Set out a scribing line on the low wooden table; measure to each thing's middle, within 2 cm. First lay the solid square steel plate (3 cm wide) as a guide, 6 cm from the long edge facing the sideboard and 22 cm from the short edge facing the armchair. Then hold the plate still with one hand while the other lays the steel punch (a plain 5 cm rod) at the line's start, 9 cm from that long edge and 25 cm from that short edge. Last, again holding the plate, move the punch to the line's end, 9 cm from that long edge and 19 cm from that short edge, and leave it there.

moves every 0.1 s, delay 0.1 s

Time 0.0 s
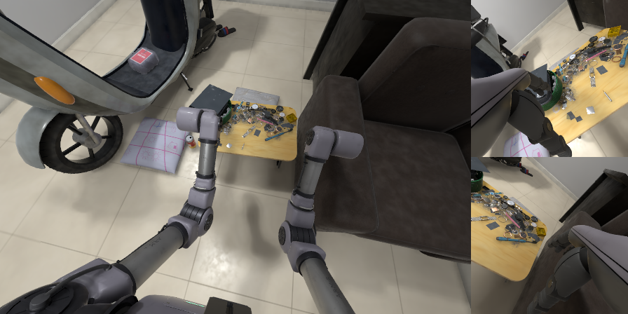C566 R581649331500600500522500598096t515488623i526605624m505606625r484606622l460602603e549640244 L476649353500600500478500402096t515512623i526395624m505394625r484394622l460398603e469640259

hold
Lm500502500
Lm500519499r501511501l501502501
Lm500544485r504542494l505524507
Li500501500m500555462r505563467l511553495
Lm500541456r503551447l512560467
Lm500518469r501523457l507539454
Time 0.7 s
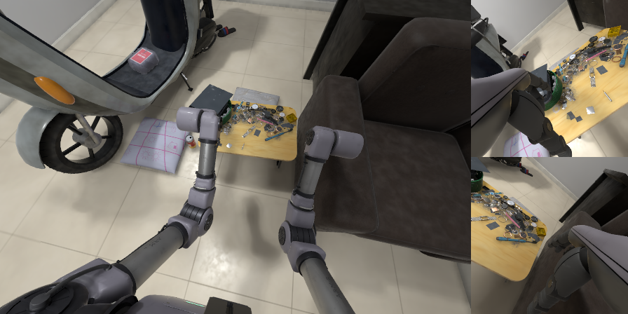C566 R581649331500600500522500598096t515488623i526605624m505606625r484606622l460602603e549640244 L476649353500600500479500402073t515512623i526396625m505452591r489457591l471452598e469640259

Lr500504479l502511465
Lm500501493r500501493l499499485
Lr500500495l500499494
Rt507504501i500503499m500501500 Lr500499496l500500496
Rt537527501i501509496m500509499r500504499
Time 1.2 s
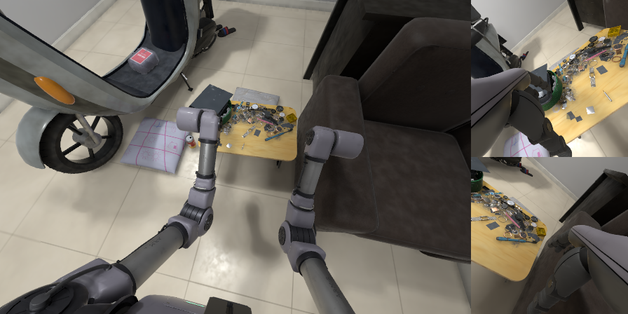C566 R581649331500600500522500598096t516489623i526606624m505606625r484606622l460602603e549640244 L476649353500600500478500402071t515512623i526396624m505457575r489460567l473463560e469640259

Rt558557487i503525486m500522495r499514495l499505497 Ll500500499
Rt550582467i504532477m500539482r497528485l498510493
Rt511588453i504530475m500535479r497531480l496517486
Rt486562464i502515485m500522484l496516484
Rt479531482i501504496m500507493r499509492l498507493
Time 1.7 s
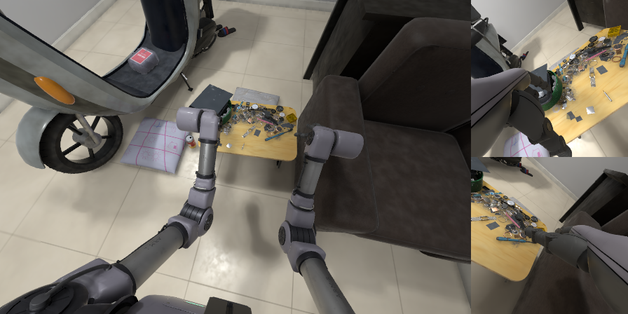C566 R581649331500600500522500598038t571592580i530640601m505650605r480640603l457618591e549640244 L476649353500600500478500402071t515512623i526396624m505457575r489460566l473463559e469640259

Rt486510496i500501498m500499501
Rt493498505i499493506m500469519r501488510l500501498
Rt491490513i498483514m500415514r506440520l505475514
Rt483483516i497477516m500395471r509402491l514434506
Rt477484512i498484510m500425444r507413449l516420472
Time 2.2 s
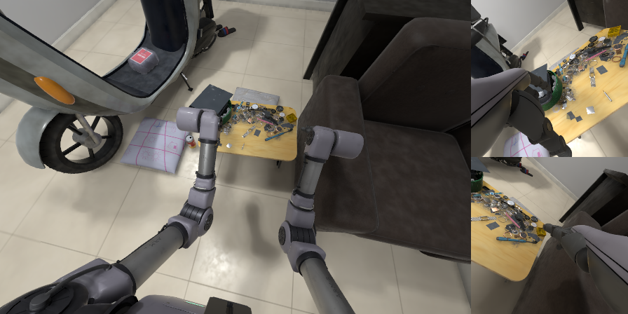C566 R581649331500600500522500598000t553590590i528621617m505567617r486580620l463589605e549640244 L476649353500600500478500402071t515512623i526396624m505457575r489460566l473463559e469640259

Rt481489505i499492503r503456442l510447449
Rt490491501i500495502
Rt495491499i499494502m500500493
Rt498491495i500500499m500501495r500501495 Li500501501
R496503501500497500500t499493497 L498503500t500497501i499508501
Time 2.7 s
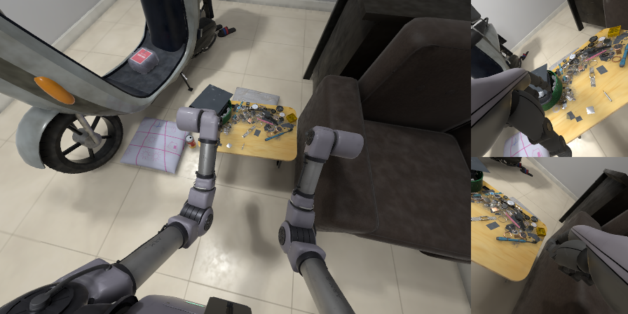C566 R581649331500600500522500598000t534581597i526605624m505540566r489537561l473536555e549640244 L476649353500600500478500402071t515512623i526396625m505457575r489460566l473463559e469640259

R490507502500494501500t499496499 L495507499t500493501i499511501
R482514502501489502500t499498499 L490513499t500490501i499513500
R476519503501485502500t499499499i500504497 L487518499501500500500t500489500i499511495
R472522503502482502500t499500499i500503497 L485521498t500490498i499510491
R471522504502482503500 L485522498t500489493i499510487
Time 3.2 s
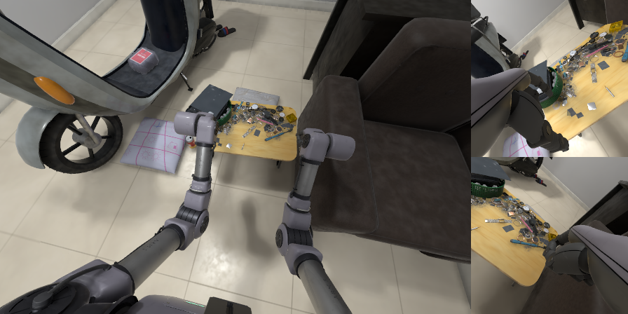C566 R571656333497600501501499600000t533578595i526608623m505540564r489537559l473536554e546642241 L471656352500600501479501402048t515498624i524415621m505457575r489460566l473463559e464643257

R470523504502482503500i500498500 L486521499501500499500t500489489i499509489
R470524504503482503500i500502499 L486521499t500490486i500504493
R472526504503482503500 L485521499t500490490i500504497
R475528503503482503500 L485521498501500500500t500496495i500503499
R476529502503482504500 L485521498t500496499
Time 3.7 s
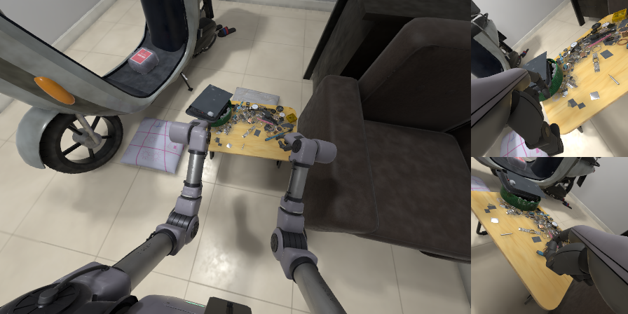C566 R556669335492600504469494595000t533578594i526610621m505540564r489537559l473536554e543643239 L464667352501600502478502402027t515483609i523425610m505457575r489460566l473463559e455647252

R475530502504482504500 L486521499t500498499i500504499m500500499
R472531503504482505500 L486522499t500498500i500501500
R468532504504483506500 L485521499501499500500
R465531505504484507500 L485521499
R461531504504484507500 L485521499501500500500i500499500
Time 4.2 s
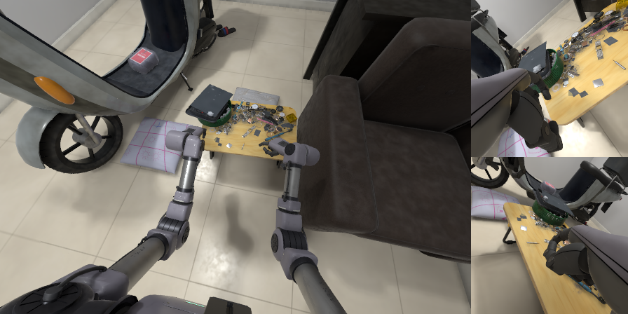C566 R541685337481598506443484580000t533578594i526610621m505540564r489537559l473536554e543643240 L457678351501600503479503402024t515481609i523427609m505457574r489460566l473463559e446650248

R458529504503484508500 L485521499
R455526504502486509500 L485521499501500500500
R452522503502487510500 L485521499
R451518502501488510500 L485522498501500500500
R459514499501490508500 L487518498
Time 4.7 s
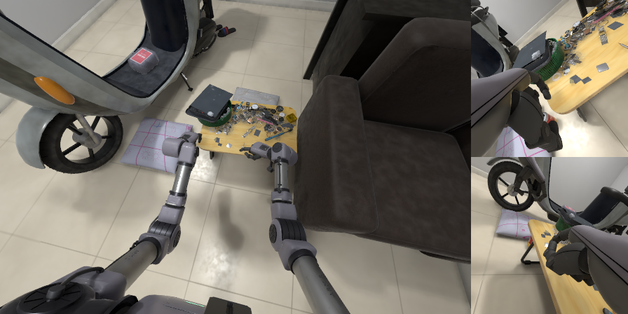C566 R517697339465594503428471563000t533578594i526610621m505540564r489537559l473536554e540637248 L449689351501600504479504402024t516480609i523427609m505457574r489460566l473463559e439651245

R470511498501493506500 L491514499
R485508497 L495507500
R495503499500499501500
hold
hold
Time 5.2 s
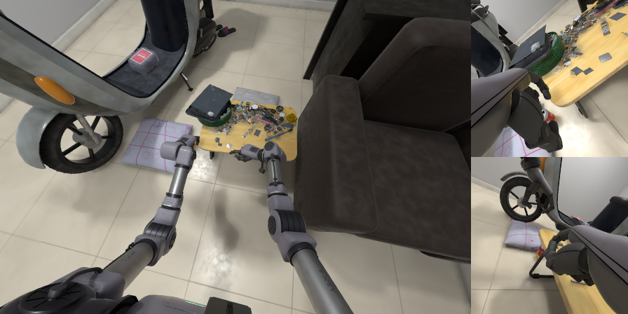C566 R508701338460592502426467558000t533578594i526610621m505540564r489537559l473536554e540633253 L446693350501600504479504402024t516480609i523427609m505457574r489460566l473463559e436651245

L500500500
B501501495
B503504482
B506507464
B509510447
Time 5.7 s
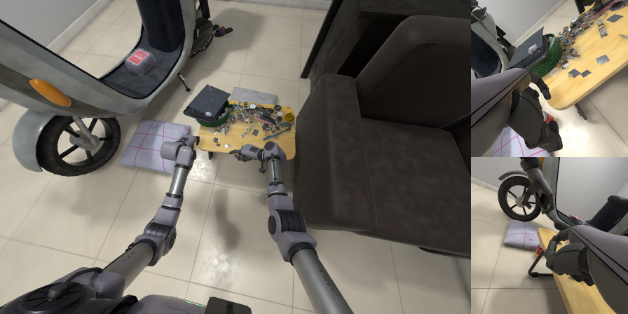C566 R508701338460592501426467558000t533578594i526610621m505540564r489537559l473536554e540633253 L446693350501600504479504402024t516480609i523427609m505457574r489460566l473463559e437651245

B511512435
B512513430
B512513433
L500500499500500499500 B510512441
B507509455
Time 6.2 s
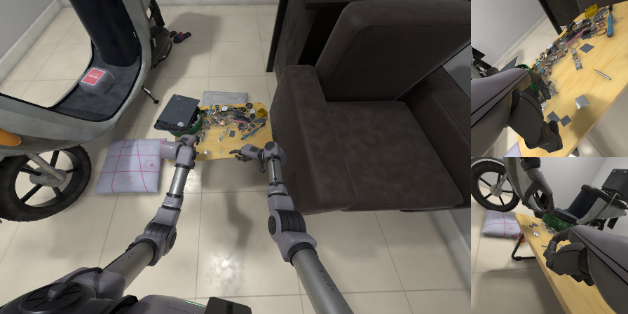C566 R509701338460592502426467558000t533578594i526610621m505540564r489537559l473536554e540633252 L447693351501600504479504402024t516480609i523427609m505457574r489460566l473463559e436651244

B504505472
L499501498
hold
hold
hold
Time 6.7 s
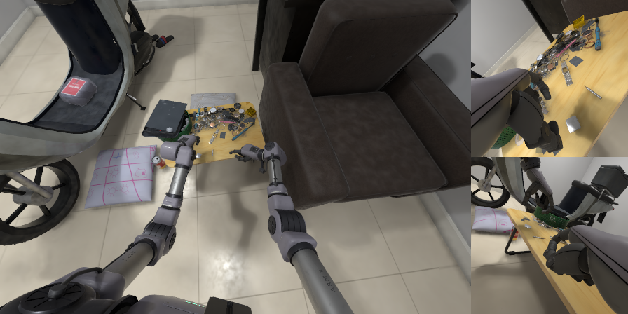C566 R509701338460592501426467558000t533578594i526610621m505540564r489537559l473536554e540633253 L446693350501600504479504402024t516480609i523427609m505457574r489460566l473463559e436651245

hold
hold
hold
hold
hold
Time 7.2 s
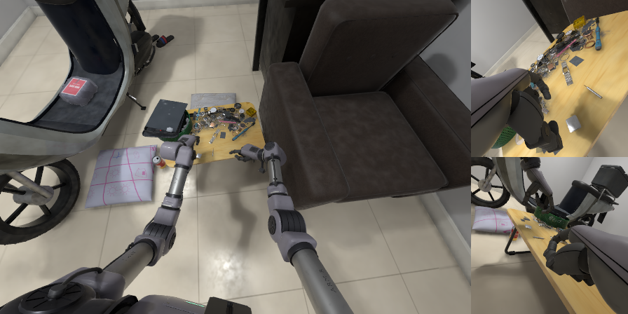C566 R509701338460592502426467558000t533578594i526610621m505540564r489537559l473536554e540633252 L446693350501600504479505402024t516480609i523427609m505457574r489460566l473463559e436651244

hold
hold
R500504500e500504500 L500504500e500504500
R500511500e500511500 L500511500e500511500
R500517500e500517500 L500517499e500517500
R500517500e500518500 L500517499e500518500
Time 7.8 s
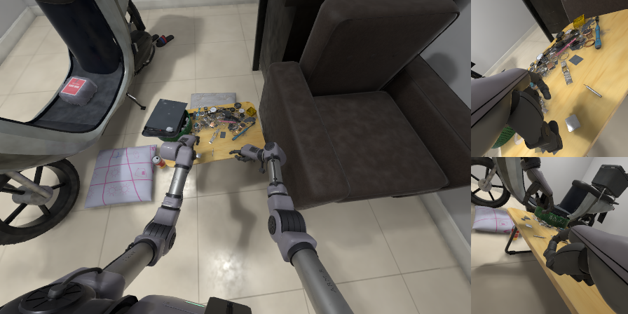C566 R508701338460592502426467558000t533578594i526610621m505540564r489537559l473536554e540634253 L446693350501600504479505402024t516480609i523427609m505457574r489460566l473463559e436652244

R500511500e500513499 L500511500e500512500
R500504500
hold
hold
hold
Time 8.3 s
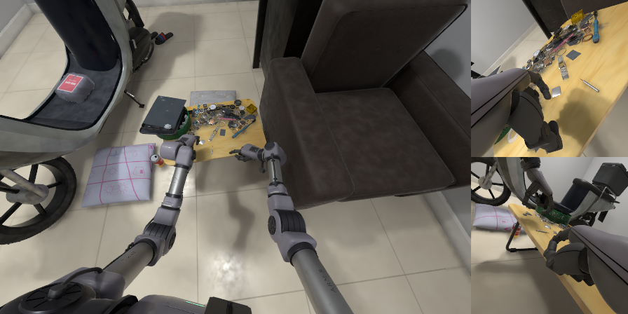C566 R508701338460592502426467558000t533578594i526610621m505540564r489537559l473536554e540633252 L446693350501600504479505402024t516480609i523427609m505457574r489460566l473463559e436651244

hold
L504502510500501500500
L508503523500503501500
L513506537501505502500
L514510542501505502500
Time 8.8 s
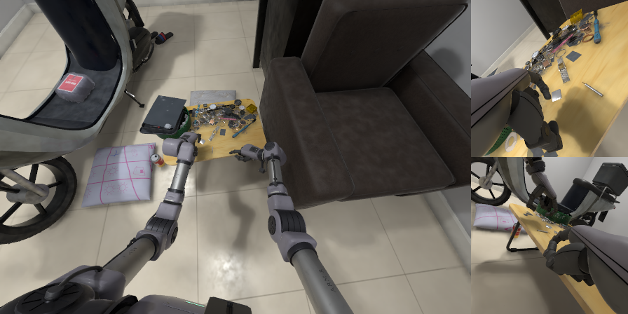C566 R508701338460592502426467558000t533578594i526610621m505540564r489537559l473536554e540633253 L449694358500600504475504403024t516480609i523427609m505457574r489460566l473463559e439648253

L511516531501503501500
L505520515
L501521502
L500515498
L500508499
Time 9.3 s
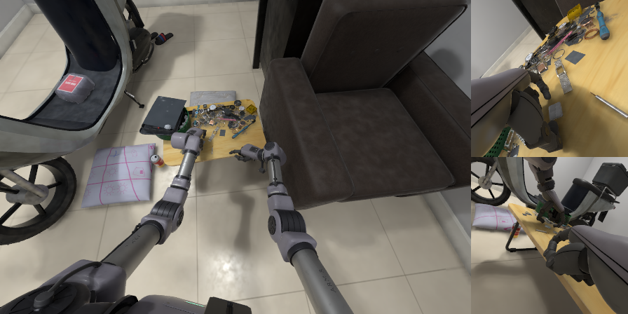C566 R508701338460592501426467558000t533578594i526610621m505540564r489537559l473536554e540633253 L452703367500600505473505404024t516480609i523427609m505457574r489460566l473463559e443644262

hold
hold
hold
hold
hold
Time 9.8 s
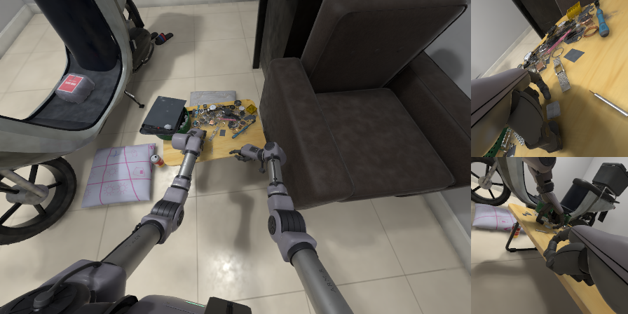C566 R508701338460592502426467558000t533578594i526610621m505540564r489537559l473536554e540633252 L452703367500600505473505404024t515480608i523427609m505457574r489460566l473463559e443644262

L500502499t500501500
hold
L500502499500501500500
Lt500501501
Lt500497501i500503500
Lt500495501i500505500
hold
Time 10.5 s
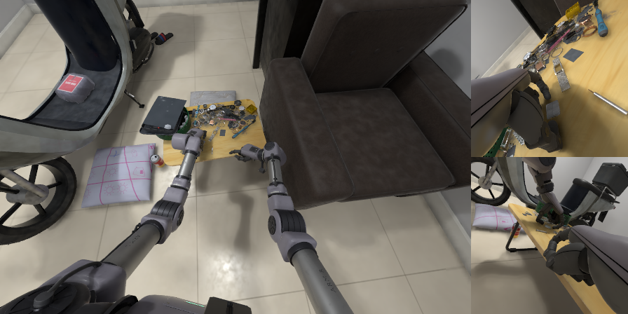C566 R509701338460592502426467558000t533578594i526610621m505540564r489537559l473536554e540633252 L452703367499600505472505404022t516480608i523428609m505457574r489460566l473463559e443644262

Li500505500
Li500505500
L501501501i500505500
Lt500498500i500505500
Lt500497500i500505500
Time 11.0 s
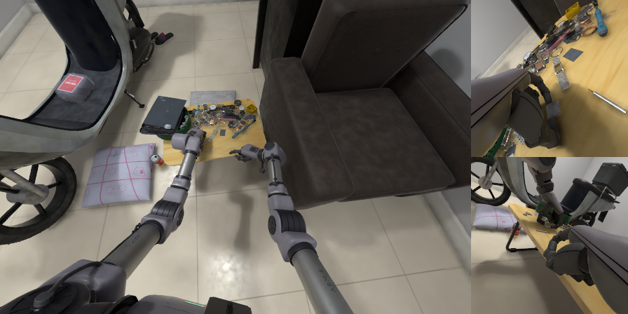C566 R508701338460592502426467558000t533578594i526610621m505540564r489537559l473536554e540633252 L452703367499600505472505404015t516476608i522436609m505457574r489460566l473463559e443644262

Lt500496500i500505500
Lt500500501i500500501
Lt500498499i500502498r500500499l500500499
Lt501496499i500503498m500500497r500500497l500500497
Li500504498
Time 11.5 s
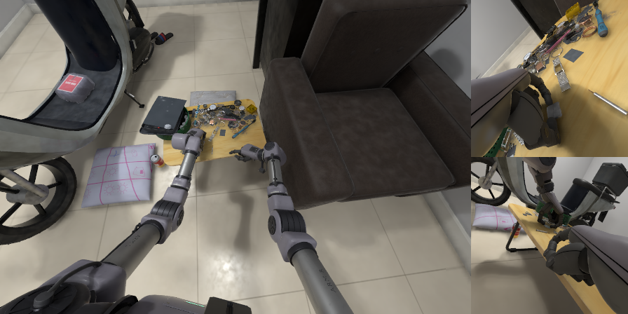C566 R508701338460592502426467558000t533578594i526610621m505540564r489537559l473536554e540633252 L452703367499600505472505404012t515474608i522438610m505457574r489460565l473463559e443644262

Lt500496499i499506498m500500497r500500497
Lm500500497r500500497l500500498
Lm500500497l500500498
Lm500500497r500500497l500500498
L500497500
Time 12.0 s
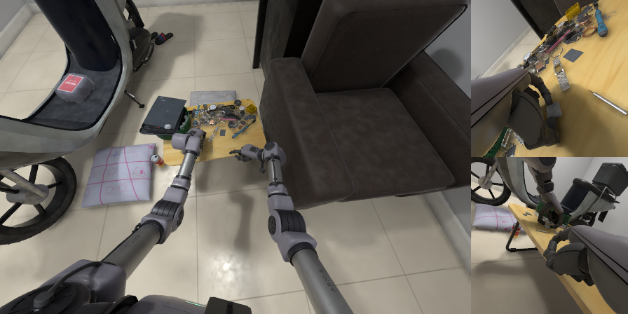C566 R508701338460592502426467558000t533578594i526610621m505540564r489537559l473536554e540633252 L452703367500600505472505404012t515474609i522438610m505456568r489460561l473463555e443644262

L500491500m500500497r500499498l500499498
L504485499500503500500
L510484498500509500500
L517486497501515500500t501496498m500499499r500499499l500499499
L521491497501518500500
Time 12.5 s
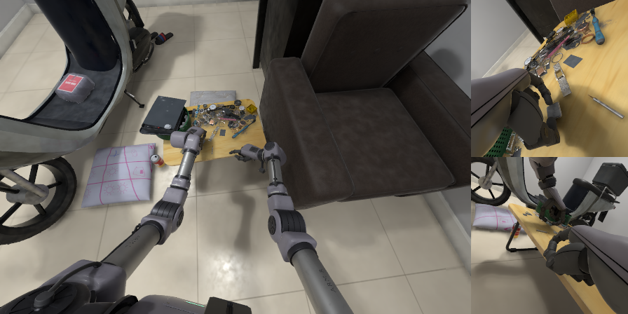C566 R508701338460592502426467558000t533578594i526610621m505540564r489537559l473536554e540633252 L455698366500600505464505407012t515474609i522438610m505456565r488459558l473462553e443644261

L524495496500518499500
L525497495500518499500
L524497495500518499500
L524498495500518500500
L524499496500518500500
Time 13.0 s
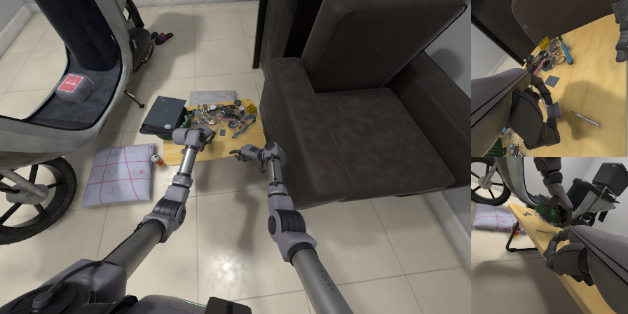C566 R509701338460592502426467558000t533578594i526610621m505540564r489537559l473536554e540633252 L467695364502600506437506423012t515474609i522438610m505456565r488458558l473461552e446643264

L525500495500519499500
L525500496500519499500
L524501495500518499500
L524500495500518500500
L523501495500518500500
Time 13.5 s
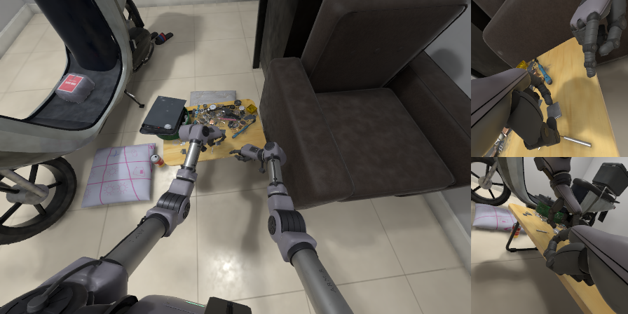C566 R509701338460592502426467558000t533578594i526610621m505540564r489537559l473536554e540633252 L479695361505600505416507447012t515474609i522438610m505456565r488458558l473461552e450639269

L526503495500517499500
L528505494500514499500
L525510495500509500500
L518515496
L509516498
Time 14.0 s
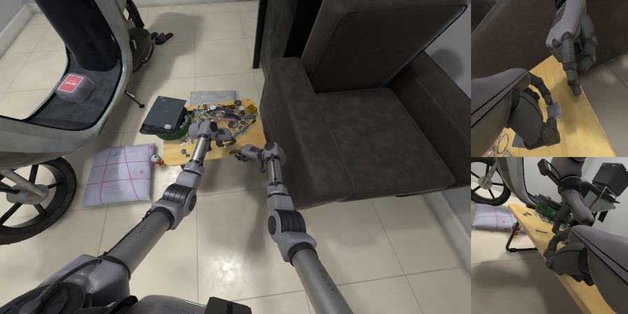C566 R509701338460592502426467558000t533578594i526610621m505540564r489537559l473536554e540633252 L492699358506600504405507469012t515474609i522438610m505456565r488458558l473461552e457633274

L502514498
L500509499
hold
L500502500
hold
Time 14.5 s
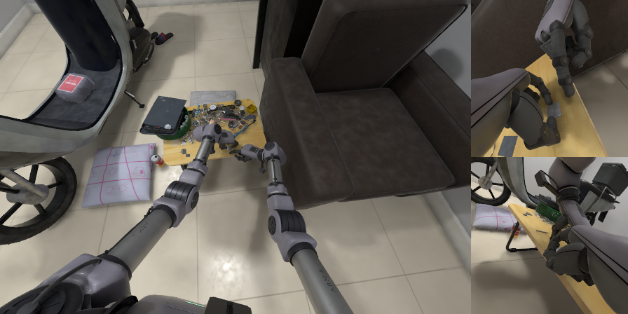C566 R508701338460592502426467558000t533578594i526610621m505540564r489537559l473536554e540633252 L493703358506600504405507468012t516474608i522438610m505456565r488458558l473461552e457632275

hold
L500501500t501498500i500503499
Lt500500501i500501500
L500500500t500501500i500499500
hold
L500499499t500502500i500498500
L500498500t500502500i500498500
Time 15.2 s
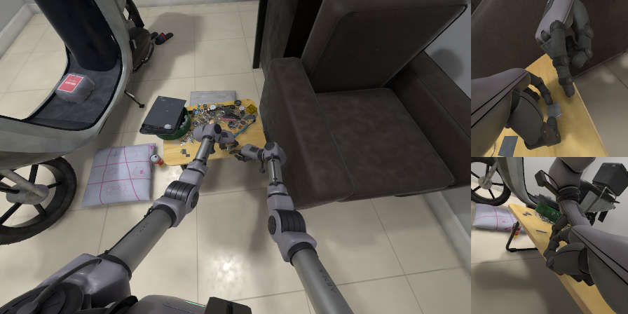C566 R509701338460592502426467558000t533578594i526610621m505540564r489537559l473536554e540633252 L493703358506600504405507468013t516474608i522437610m505456565r488458558l473461552e457633275

L500494500t500505500i501493500m500501503r500501502l500501502
L499488500t500498500i500501499m500501510r500502508l500502507
R498502503501504503500 L495482499501501500500t500495500
R496504507502508506500 L489478498501503501500t500495500
R493506510502513507500 L476482495503506501500t500496500r500500502
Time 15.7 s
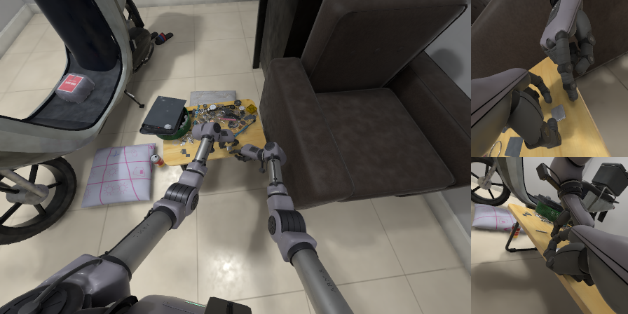C566 R508701339458591504429464560000t533578594i526610621m505540564r489537559l473536554e540633252 L492697358506600505405507469012t516474609i522436610m505457574r489460565l473463559e456635272

R492506513502515506500 L463487494504508502500t500500499i500502499m500500499
R492507514501513502500 L454493492505510502500t500498499i500504499m500500497r500500498l500499498
R493507514500508497500 L454495493505510502500t499500500i500499500m500499500r500500501l500500501
R497507511499503494500 L465497495504508502500t499500500i500499500m500500501r500500501l500500501
R501508506499501494500 L476497498503506501500t500499501i500498501r500500501
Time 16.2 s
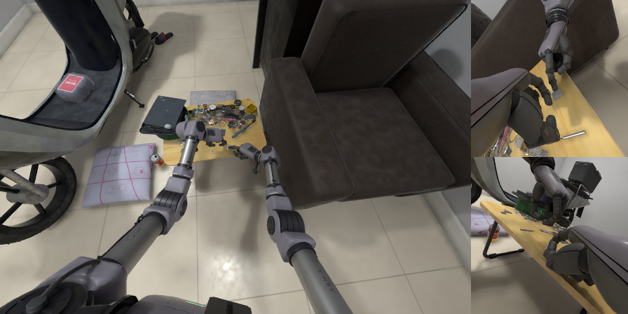C566 R505704346456589513443461572000t533578594i526610621m505540564r489537559l473536554e539631255 L473692355504599512401506484009t515471608i522438609m505456573r489460566l473463559e443640269

R503508501 L489499499
R502507499
hold
R501502499
Ri500497501
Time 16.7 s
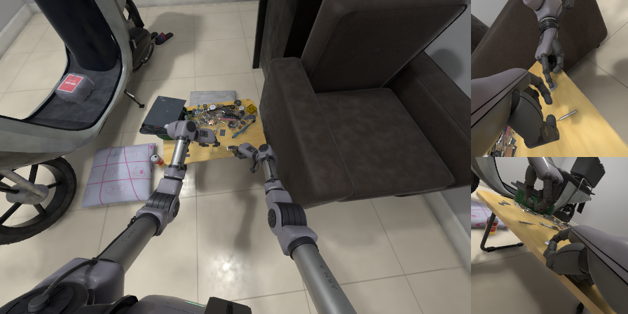C566 R505707346460591513442463572000t533578594i527613620m505540564r489537559l473536554e539628257 L469691354504599514401506488009t516470609i522437610m505456574r489460566l473463560e440640268

Ri500496501
hold
Ri500496502 L501502499
L501509499500500501500
Ri500495502 L501517500
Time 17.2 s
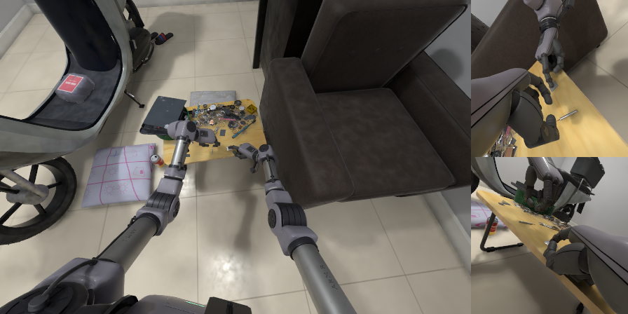C566 R505707346460591513442463572000t533578594i527612621m505540564r489537559l473536554e539628257 L469693354504599514401505488009t516470609i522437610m505456574r489460566l473463560e440640268

L501521500
Ri499495502 L500521501
Ri499495502 L500517500
Ri499495502 L500513500
Ri499494502 L500507500
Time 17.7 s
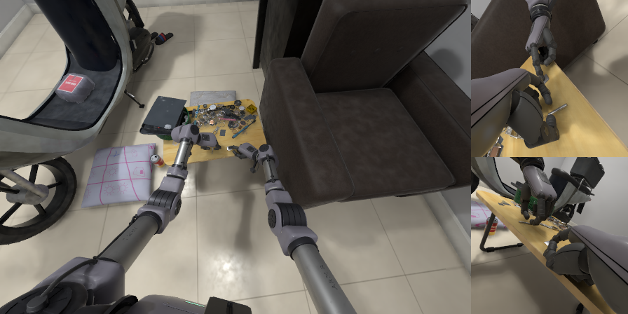C566 R505707347459590513442463572000t533578594i527611621m505540564r489537559l473536554e539629257 L469702355503599514401505488009t516470609i522437610m505456574r489460566l473463560e442639270

hold
hold
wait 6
Ri499494502
L501501499
L501502500
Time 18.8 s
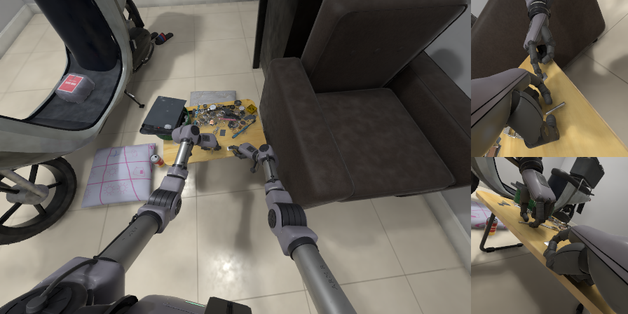C566 R505707347459590513442463572000t533578594i526610621m505540564r489537559l473536554e539629257 L469703355503599514401505488009t516470609i522437610m505456574r489460566l473463560e442639270

L500503500t500498500i500502500
Lt500495500i500505500
hold
Li500505500
Lt500498500i500505500
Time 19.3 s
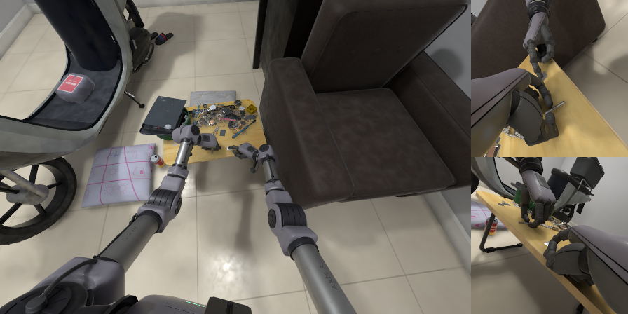C566 R505707347459590514442463572000t533578594i526610621m505540564r489537559l473536554e539629257 L469703355503599514401505488002t516466608i522442610m505456574r489460566l473463560e442638270

Lt500498500i500505500
Lt500497500i500505500
L501502499t500496500i500505500
Lt500496500
Lt500499499i500501499
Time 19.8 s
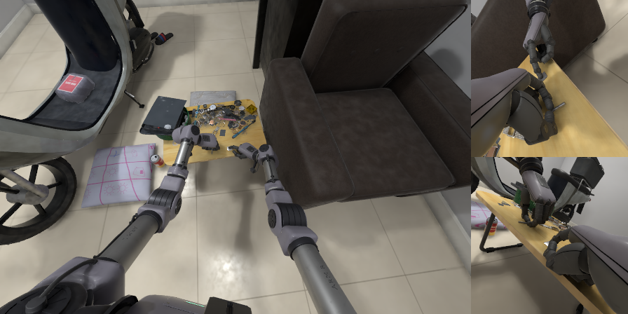C566 R505707347459590514442463572000t533578594i526610621m505540564r489537559l473536554e539629257 L469703355503599514401505488000t515463609i521448610m505456574r489460566l473463560e442638270

Lt501497498i500503497m500500497r500500497l500500498
L500502498
Lt501496498i500504498m500500497r500500497l500500497
Lm500500497r500500497
Ri499495502
